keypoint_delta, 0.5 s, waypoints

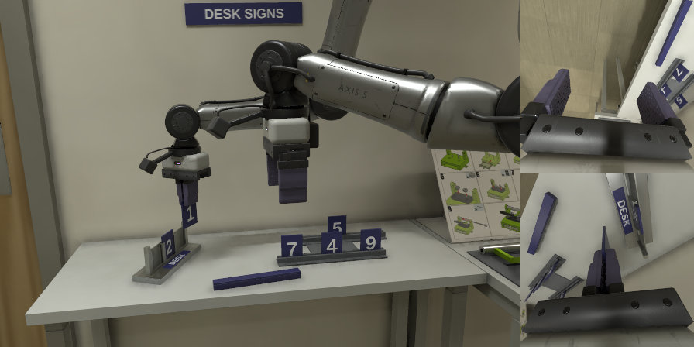R -168 248 879, 1 100 1, -89 0 46, 3. L 34 153 600, 0 100 0, -13 0 99, 94. Base. Camera 413, -1 22 98, 100 3 0

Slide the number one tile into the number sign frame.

R427514466495500505501500495 L500500500 B499500500
